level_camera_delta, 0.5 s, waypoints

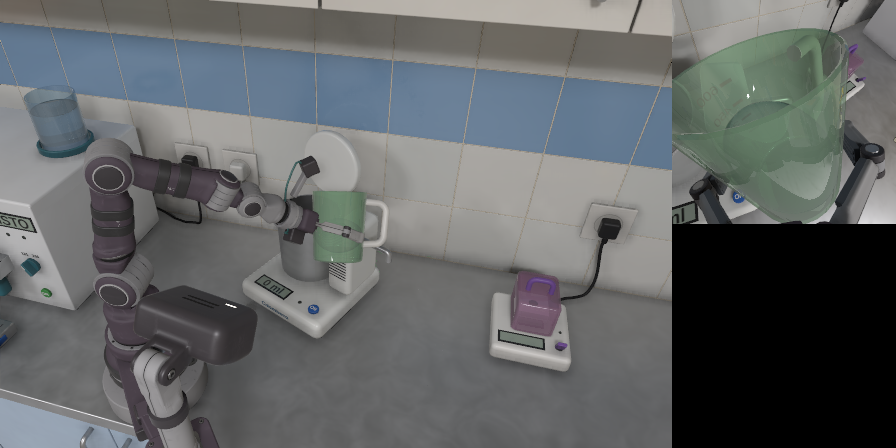R 10 541 678, 72 61 32, 64 -42 -64, 85. Camera 779, 0 61 80, 100 0 0

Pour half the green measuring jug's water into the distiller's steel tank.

R450503556474480500479
